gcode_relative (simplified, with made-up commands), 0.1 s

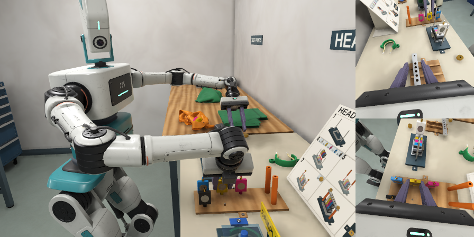R 534 -210 49, -10 58 -81, 99 17 0, 35. L 602 210 82, 13 -72 -68, -98 -18 0, 44. Base. Camera 544 -896 489, -19 93 -30, 98 18 -6

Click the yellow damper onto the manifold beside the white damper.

T1 G91 G1 X0.0 Y0.0 Z10.0 A0.0 B0.0 C0.0 S0.2
